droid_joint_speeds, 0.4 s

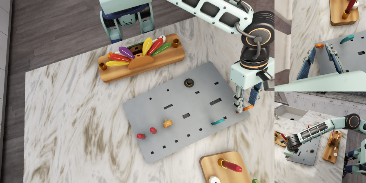R joints -14 67 47 50 -64 53 43, 733 387 113, 48 13 -87, 26 -97 0, 43. Torso joints 437. Camera 811 76 700, -33 -11 -94, 16 97 -17

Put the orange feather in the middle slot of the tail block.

[-0.04, 0.06, -0.04, -0.07, -0.02, -0.02, 0.01, 0.69, 0.000]
